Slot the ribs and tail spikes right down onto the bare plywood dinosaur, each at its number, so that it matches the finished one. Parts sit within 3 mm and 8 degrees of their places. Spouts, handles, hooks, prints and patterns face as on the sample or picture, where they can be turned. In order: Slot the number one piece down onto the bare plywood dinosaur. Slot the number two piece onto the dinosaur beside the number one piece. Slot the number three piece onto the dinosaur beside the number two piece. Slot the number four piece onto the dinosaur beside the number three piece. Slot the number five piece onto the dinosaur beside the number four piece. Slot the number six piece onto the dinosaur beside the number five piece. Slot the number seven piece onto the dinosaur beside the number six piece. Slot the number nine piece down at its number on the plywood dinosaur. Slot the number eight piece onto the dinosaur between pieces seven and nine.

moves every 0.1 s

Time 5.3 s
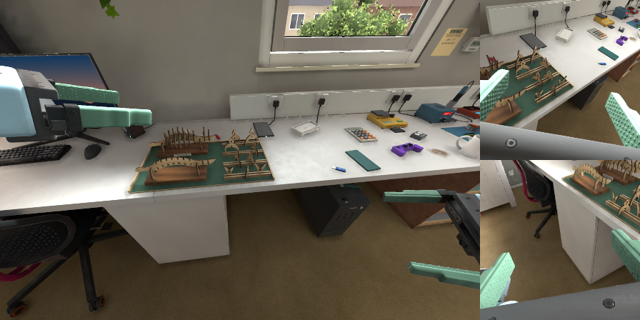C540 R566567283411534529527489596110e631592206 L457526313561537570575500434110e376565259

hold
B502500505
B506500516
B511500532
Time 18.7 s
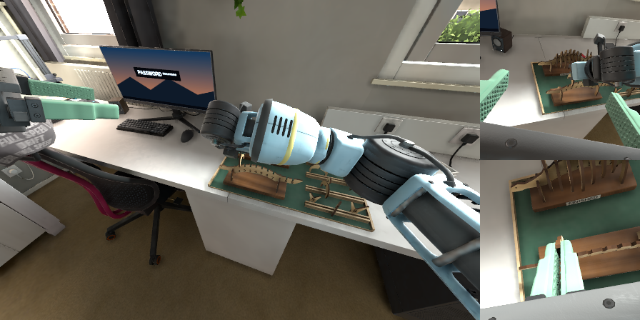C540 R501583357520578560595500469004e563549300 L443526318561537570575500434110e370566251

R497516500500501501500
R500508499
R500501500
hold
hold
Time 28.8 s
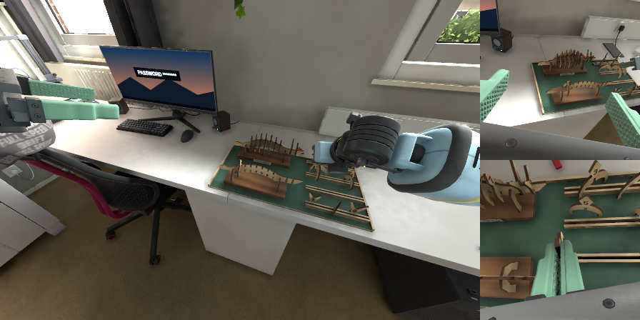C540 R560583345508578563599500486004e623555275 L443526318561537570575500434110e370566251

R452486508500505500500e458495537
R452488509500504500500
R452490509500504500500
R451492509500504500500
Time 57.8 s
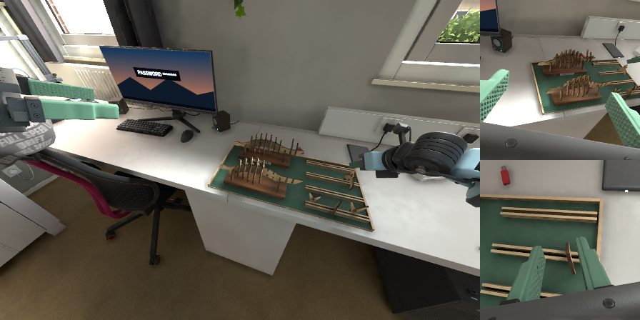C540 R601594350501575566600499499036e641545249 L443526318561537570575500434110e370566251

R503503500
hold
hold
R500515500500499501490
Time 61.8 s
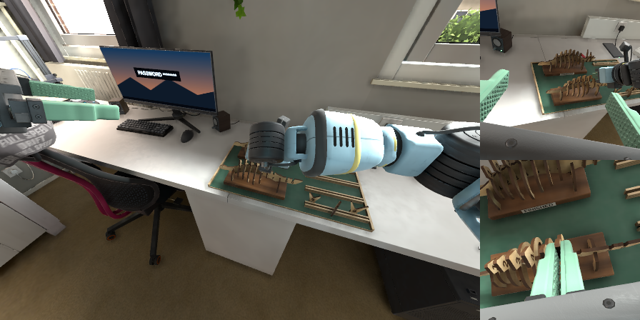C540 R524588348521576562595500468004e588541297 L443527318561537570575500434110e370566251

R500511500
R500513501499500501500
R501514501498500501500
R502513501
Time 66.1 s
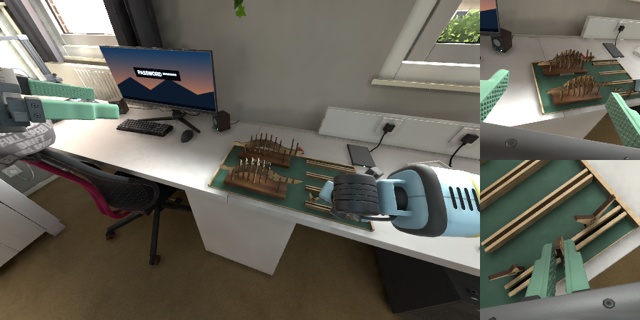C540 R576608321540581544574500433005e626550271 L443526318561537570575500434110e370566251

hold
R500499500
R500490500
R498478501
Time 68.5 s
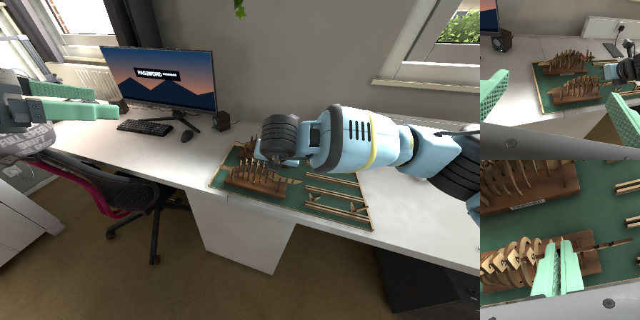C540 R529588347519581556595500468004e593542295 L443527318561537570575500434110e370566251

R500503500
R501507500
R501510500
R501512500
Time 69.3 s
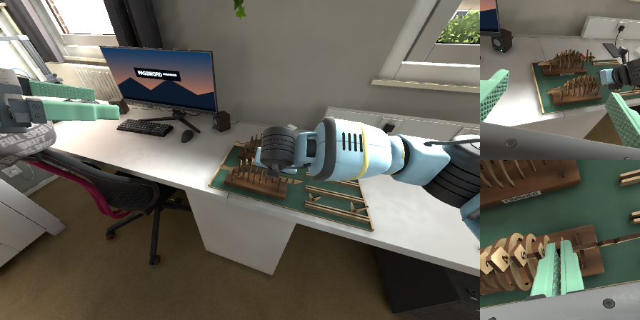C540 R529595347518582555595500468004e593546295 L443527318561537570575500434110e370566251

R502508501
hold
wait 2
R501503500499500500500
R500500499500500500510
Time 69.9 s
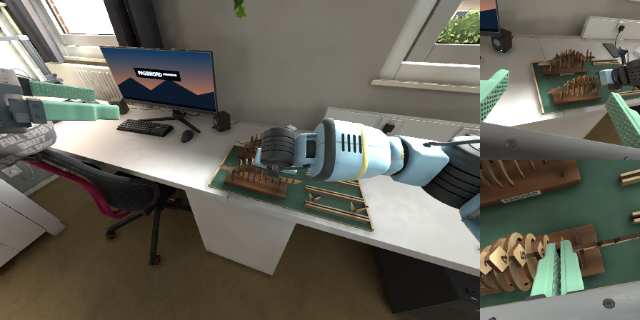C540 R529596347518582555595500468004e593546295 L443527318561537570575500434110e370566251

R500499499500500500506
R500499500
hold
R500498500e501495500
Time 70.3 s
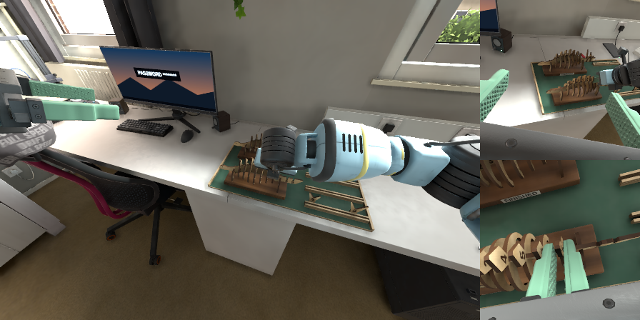C540 R529595347518582555595500468010e593546295 L443527318561537570575500434110e370566251

R501488500
R502478499500499500500
R507479497500493500500
R512486495500486500526
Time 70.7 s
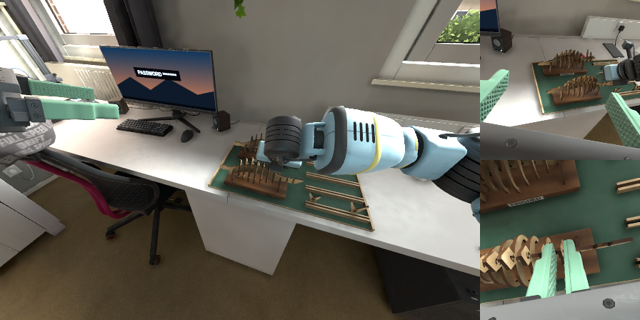C540 R530589346517582555595500470010e596542294 L443526318561537570575500434110e370566251

R516494494500482500500
R516498494501481500500
R516502493501481500500
R516504493501481501500
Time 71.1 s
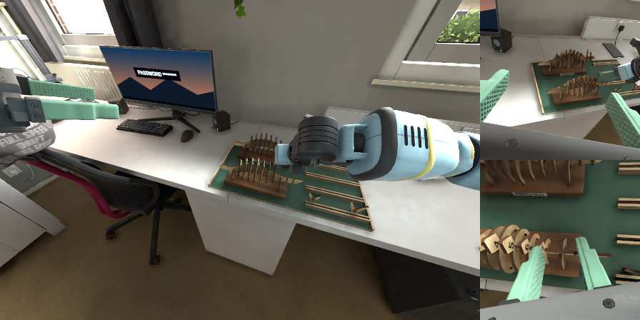C540 R537587343500581559600500499036e610542286 L443526318561537570575500434110e370566251

R516505493501482501500e532501476
R516506492500482500500
R516506492500481500500
R516507492500481500500
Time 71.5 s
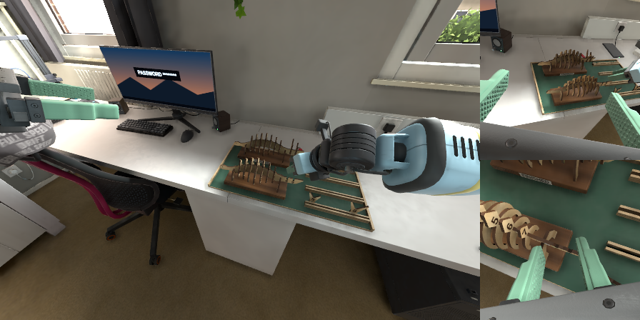C540 R544589340483581557596501527036e623543276 L443526318561537570575500434110e370566251

R516508493501481500500
R515509492501481500500
R516508492500482500500
R516508492500482500500
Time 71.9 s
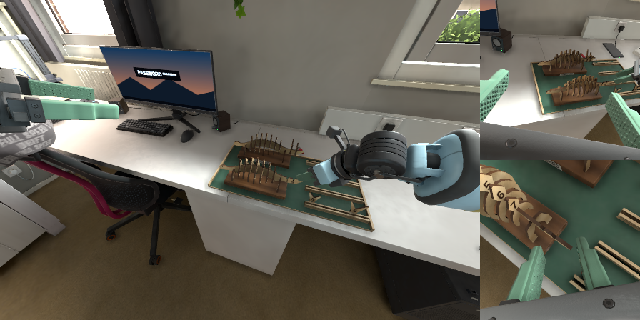C540 R551593337468580551585501552036e632545265 L443526318561537570575500434110e370566251

R515509492500481500500
R515510492501481500500
R515510492501481500500
R515511492501481500500
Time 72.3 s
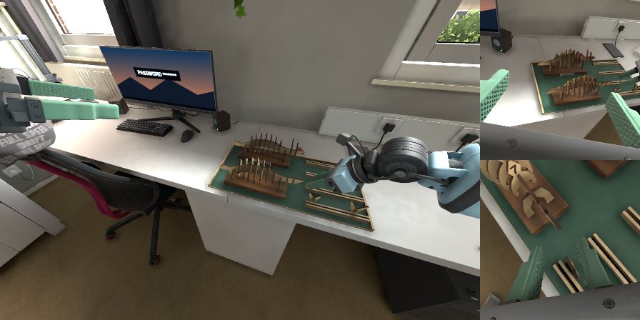C540 R557597333455579541568500573036e637546257 L443526318561537570575500434110e370566251

R512513493501482500500
R509514494501483500500
R504509496500489500500e500499500
R502503498500496500500
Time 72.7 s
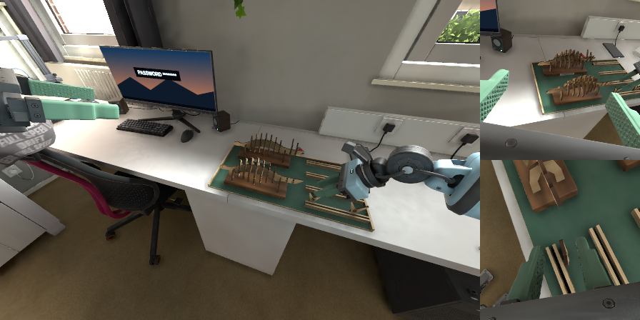C540 R561601331447579531550500587036e638547254 L443526318561537570575500434110e370566251

R500499500
hold
R500503500500500500490
R501518500500499500500
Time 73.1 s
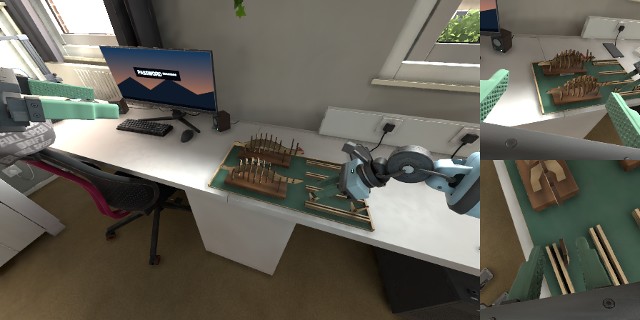C540 R561602331447579531550500587031e638547254 L443526318561537570575500434110e370566251

R502532500
R502530500500499499500
R501519500
R500508500
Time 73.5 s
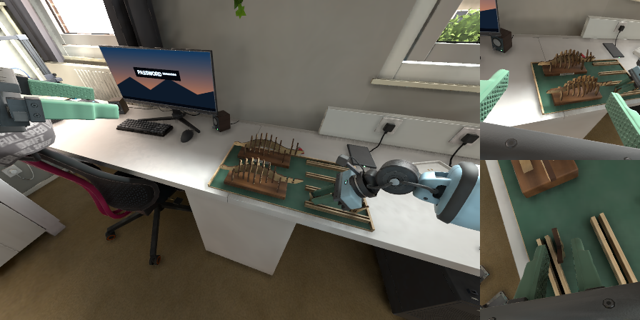C540 R562613331447579530548500588026e637550255 L443526318561537570575500434110e370566251

hold
hold
R500500500500500500474
hold
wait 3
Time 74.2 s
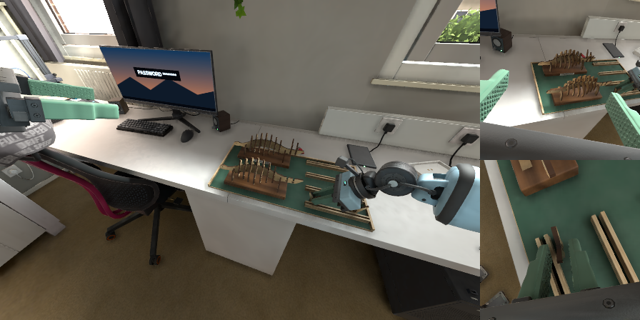C540 R562613331447579530548499588021e637550255 L443526318561537570575500434110e370566251

hold
hold
hold
R500493500
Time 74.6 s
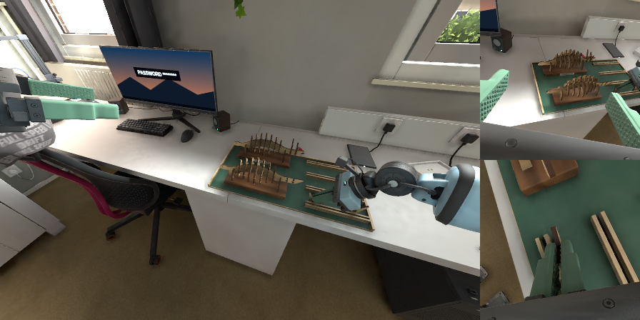C540 R562613331447579530548499588005e637550255 L443526318561537570575500434110e370566251

R500482500
R500476501500504500500
R499477502500510501500
R499480503500514500500
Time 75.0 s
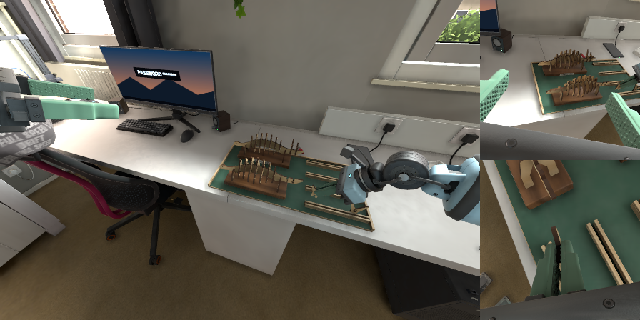C540 R561604331449579535556500583005e638548254 L443526318561537570575500434110e370566251

R499483503500517500500
R499485503500518500500
R498485503500518500500e499494502
R496486504500519500500e497494506
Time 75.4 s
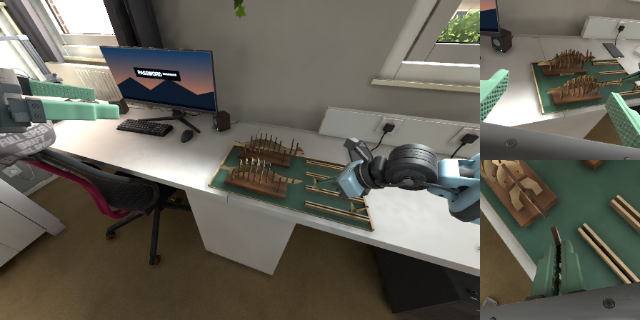C540 R561598333461579547576499565005e638547254 L443527318561537570575500434110e370567251

R495487505499519500500e495495510
R494488505499519500500e495496512
R493488505500519500500
R492489505500519500500
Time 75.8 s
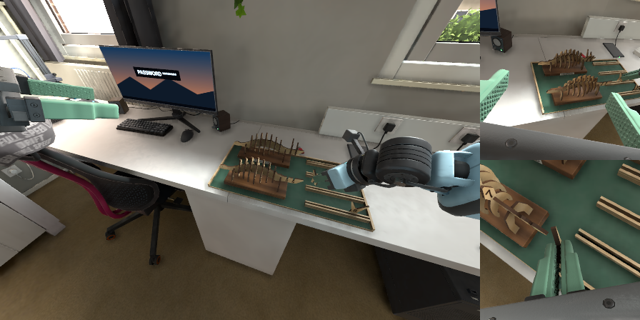C540 R558592335475579556591500541005e636544259 L443526318561537570575500434110e370566251

R491490506500518500500
R490493505500518500500
R489494506500519500500
R489495506500519500500
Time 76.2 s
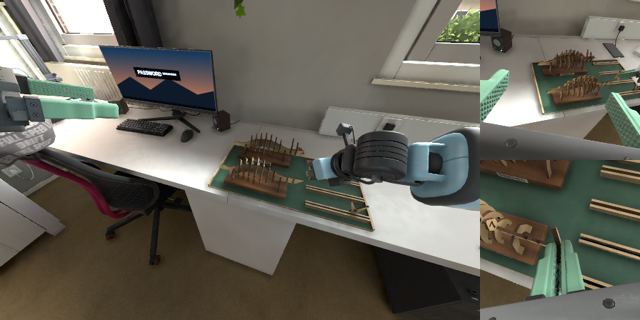C540 R554589337491579560599500515005e629543268 L443526318561537570575500434110e370566251

R489497506501519500500e478496525
R488498505501519500500e476495525
R488498505500518500500
R488499505499518500500
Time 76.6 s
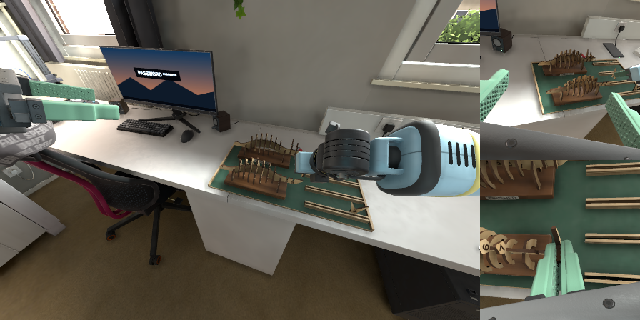C540 R550588339506579561600499491005e619542279 L443527318561537570575500434110e370566251

R488501504500519500500
R490505503500516500500
R492510503500510500500
R495510502
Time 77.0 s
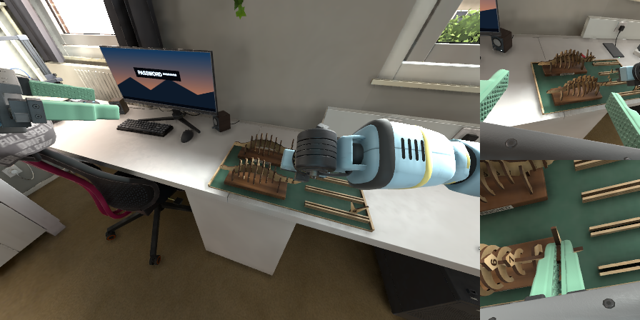C540 R545591341520579558595499469005e609544287 L443527318561537570575500434110e370566251

R498506501500501500500
hold
R500500500
hold
R499501500
R499505500
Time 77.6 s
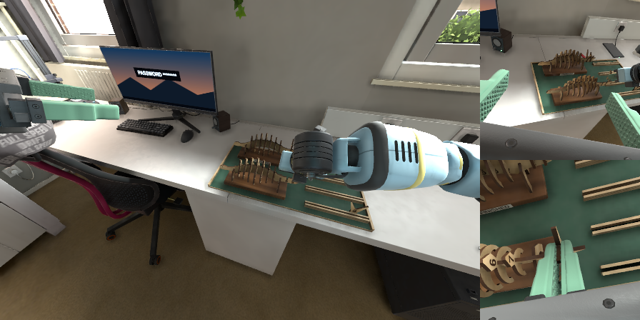C540 R545592341520579558595500468005e608545287 L443527318561537570575500434110e370566251

R500508500
R500510500
R500512500499500501500
R500514500
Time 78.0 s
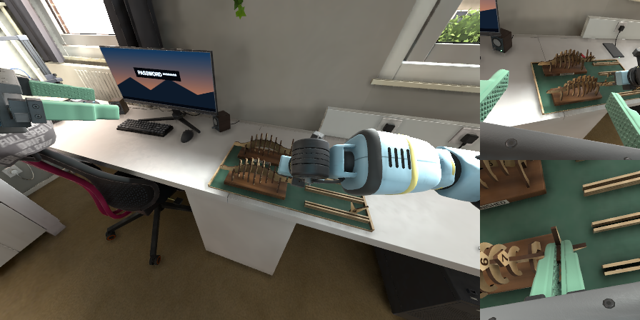C540 R545596341519580557595500468005e608547287 L443527318561537570575500434110e370566251

R501514500498500501500e500502500
R501513500
R501509500
R501505499499500500500
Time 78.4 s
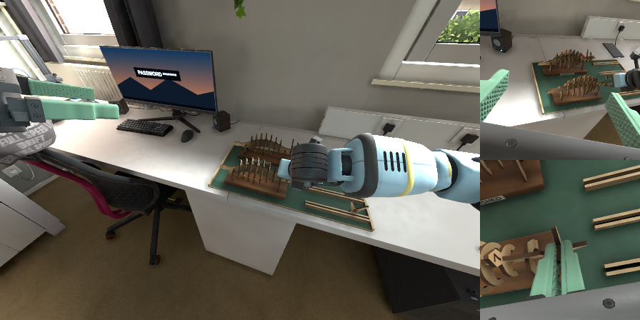C540 R545599341519580557595500468005e608547288 L443526318561537570575500434110e370566251

hold
hold
R500502500499500500500
R500500500500500500510
R500499500500500500506
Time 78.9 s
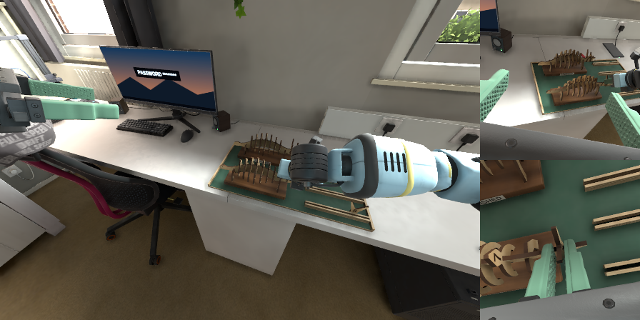C540 R545599341519580557595500469015e608547287 L443526318561537570575500434110e370566251

hold
hold
R500498500
R500489499
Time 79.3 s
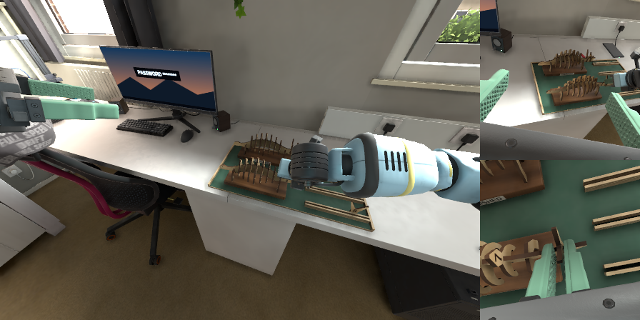C540 R545598341519580557595500469011e608547287 L443526318561537570575500434110e370566251

R502479499500499500500
R506475498500493500500
R511478496500486500525
R516484494500483500500
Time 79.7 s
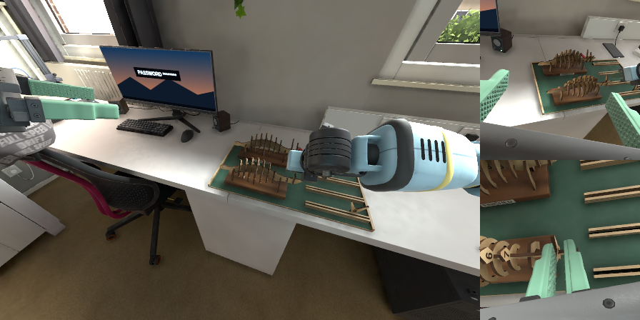C540 R548589340511580559598500482011e614543284 L443526318561537570575500434110e370566251

R519491493500482500500
R520495492500482500500
R521498491500482500500
R521500491500482500500
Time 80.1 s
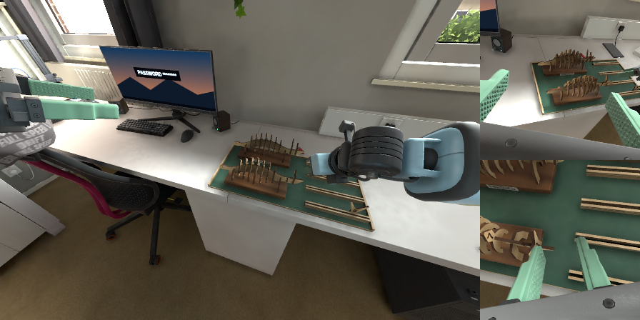C540 R557587336495580560600500508036e627543271 L443526318561537570575500434110e370566251

R521502491500482500500e525498466
R521503491500482500500
R521503491500482500500
R522505490499482500500
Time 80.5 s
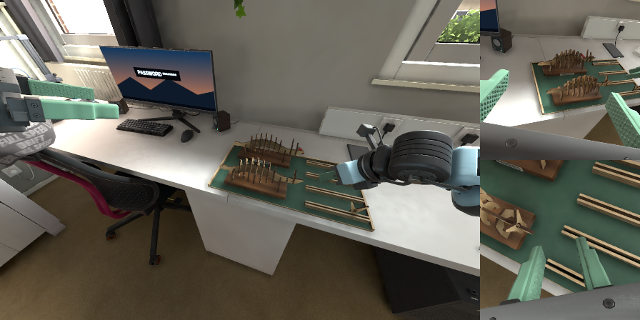C540 R566588332479580556594500534036e637543256 L443526318561537570575500434110e370566251

R521505490500482500500
R521505490500482500500
R521505490500482499500
R521506490500481499500
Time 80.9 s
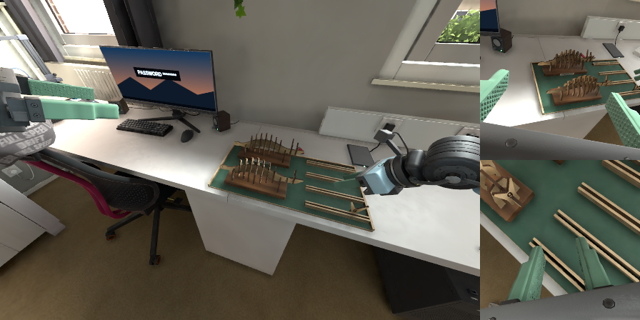C540 R575590328465580549581500558036e643544243 L443526318561537570575500434110e370566251

R522507490500481500500
R522507490500482500500
R521507490500482499500
R520508489500481499500
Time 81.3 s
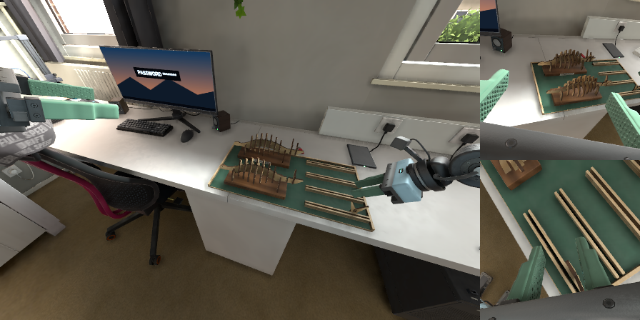C540 R584593324454580538563500578036e645544235 L443526318561537570575500434110e370566251

R519509490500481500500
R517512491500483500500
R514513492500485500500
R508508495500491500500
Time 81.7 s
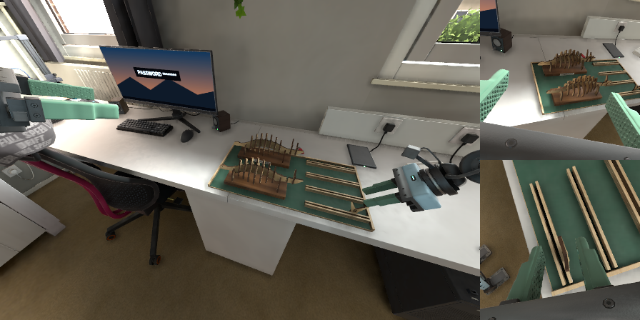C540 R590597320446580527545500589036e645545233 L443526318561537570575500434110e370566251

R502503498500496500500
hold
hold
R500510501
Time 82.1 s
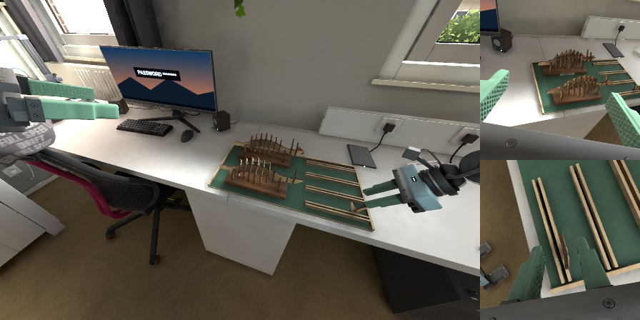C540 R591598320445580525542500591036e645545233 L443526318561537570575500434110e370566251

R500520501500499500490
R501528501
R501530500
R500525500
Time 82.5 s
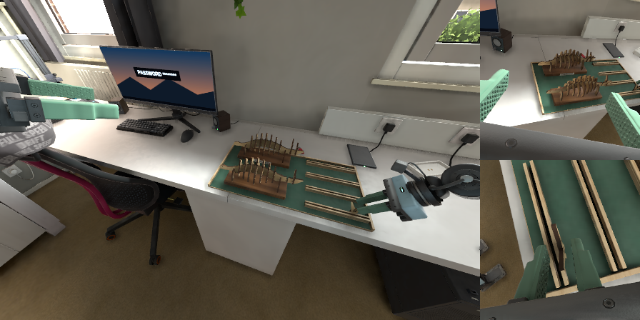C540 R591610320445580524541500591026e645546235 L443526318561537570575500434110e370566251

R500517500500500499500
R500508500
hold
hold
R500500500500500500474
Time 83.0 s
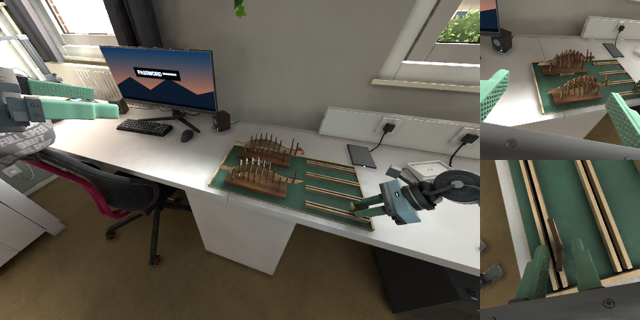C540 R591613320446580525541500591026e645547236 L443526318561537570575500434110e370566251

hold
hold
hold
R500497500
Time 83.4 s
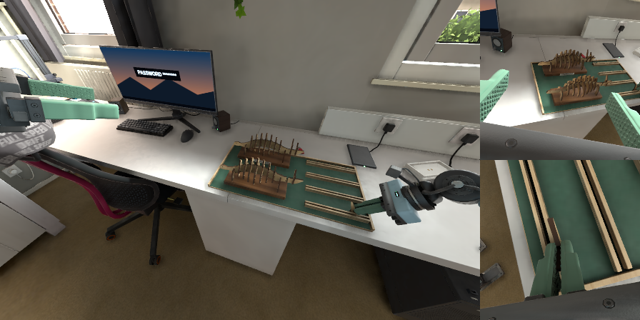C540 R591613320446580525541500591005e645547236 L443526318561537570575500434110e370566251

R500487500
R499475501500501500500
R495470503500507500500
R490470506500514500500
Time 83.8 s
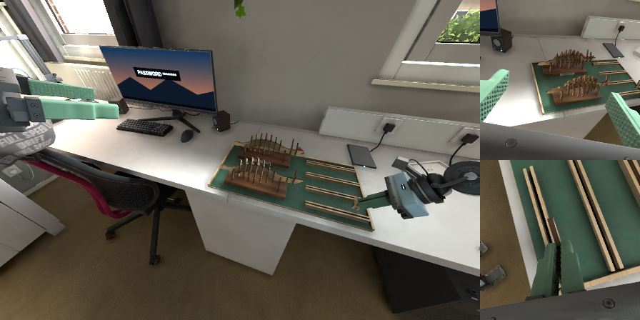C540 R590605321447580527545500589005e645546234 L443526318561537570575500434110e370566251

R484475508500518500500
R479480511500519501500
R476485512500519501500
R475488513500520500500e497497518
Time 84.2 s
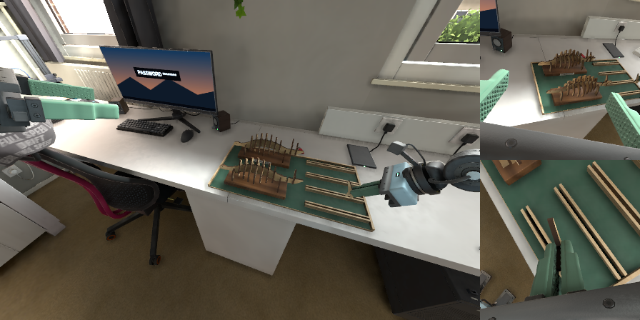C540 R582596325456580540567500574005e645545236 L443526318561537570575500434110e370566251

R474489513500520500500e494497521
R474489512501520500500e492496525
R474492511500520500500
R474491512500520501500
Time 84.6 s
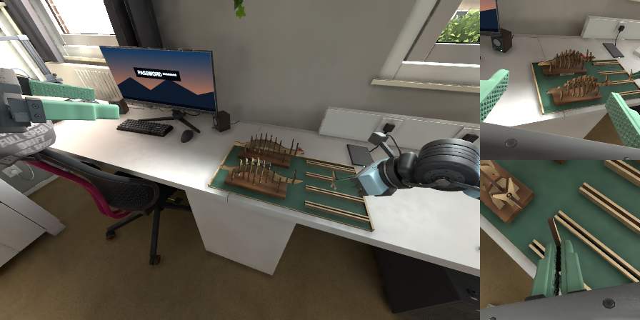C540 R571592330470580551585499552005e641544247 L443527318561537570575500434110e370566251

R474491512500520501500
R474490512500520500500
R474490512500520500500
R474491511500520500500
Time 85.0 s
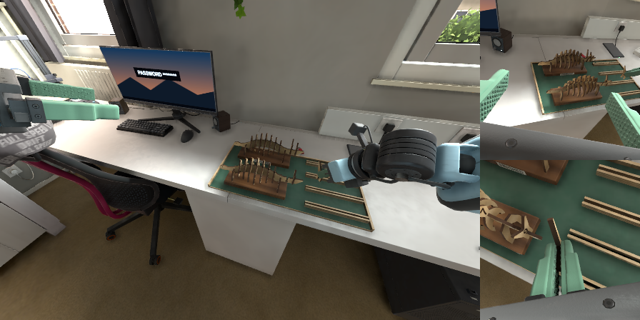C540 R559588335485580558597500525005e633543263 L443527318561537570575500434110e370566251

R475491510500520500500e471491538
R475491510500519500500
R474492511500519500500
R474496510500520500500
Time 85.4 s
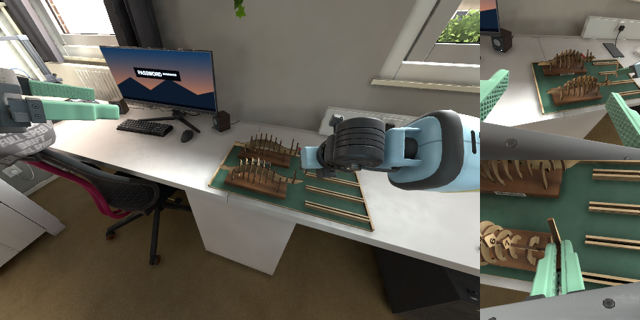C540 R549584340502580560600499497005e619540279 L443527318561537570575500434110e370566251

R476504509500520500500
R479513508500518500500
R487519505500513500500
R495520502500508500500e487507508
